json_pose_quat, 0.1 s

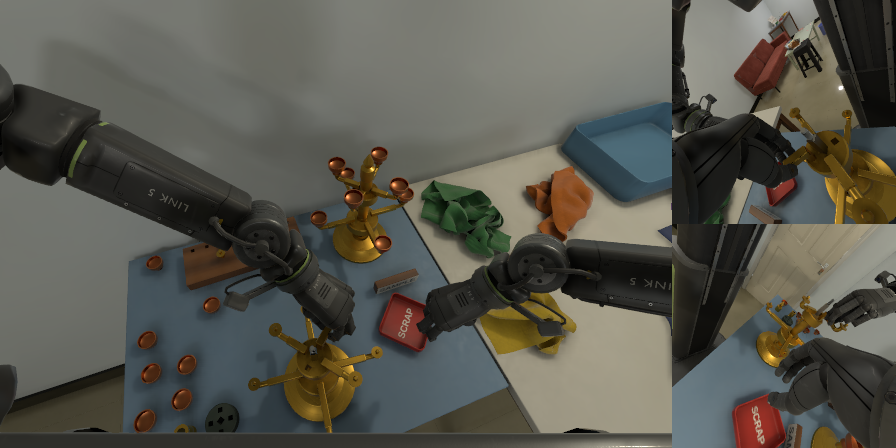R 293 -182 182, 0 0 -100, -26 97 0, 20, tips 13 23 105, 20 56 105, 5 56 106, -8 34 55, -18 33 50. L 280 11 233, -4 -1 -100, 48 88 -3, 7, tips 12 -28 104, 20 -48 106, 5 -49 105, -9 -35 47, -18 -35 43. Base. Head 0 54. Camera 126 -1 731, 58 0 -81, 0 -100 0
{"right": {"position": [0.293, -0.182, 0.182], "rotation": [0.002, -0.132, 0.991, 0.000], "gripper": 0.020, "thumb": [0.013, 0.023, 0.105], "index": [0.020, 0.056, 0.105], "middle": [0.005, 0.056, 0.106], "ring": [-0.008, 0.034, 0.055], "little": [-0.018, 0.033, 0.050]}, "left": {"position": [0.280, 0.011, 0.233], "rotation": [0.017, -0.250, -0.968, 0.010], "gripper": 0.007, "thumb": [0.012, -0.028, 0.104], "index": [0.020, -0.048, 0.106], "middle": [0.005, -0.049, 0.105], "ring": [-0.009, -0.035, 0.047], "little": [-0.018, -0.035, 0.043]}, "base": [0.000, 0.000, 0.000], "head": [0.001, 0.950]}

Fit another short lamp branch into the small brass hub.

{"right": {"position": [0.293, -0.181, 0.182], "gripper": 0.021, "middle": [0.005, 0.056, 0.105]}, "left": {"position": [0.280, 0.011, 0.225], "rotation": [0.019, -0.250, -0.968, 0.005], "gripper": 0.000, "thumb": [0.014, -0.041, 0.100], "index": [0.018, -0.040, 0.103], "middle": [0.005, -0.043, 0.102], "ring": [-0.009, -0.036, 0.046], "little": [-0.018, -0.034, 0.043]}, "head": [0.003, 0.949]}
